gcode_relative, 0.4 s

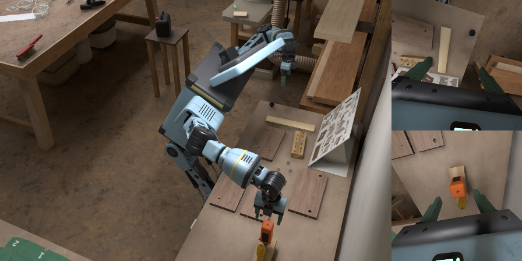R 508 -564 1048, -1 2 -100, 100 3 -1, 74. L 325 348 1050, 1 0 -100, -1 100 0, 110. Base. Camera 677 -1434 2312, -34 65 -68, 91 42 -5

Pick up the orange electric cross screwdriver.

T1 G91 G1 X2.2 Y-3.9 Z-3.1 A0.1 B0.1 C-1.6 S74.0
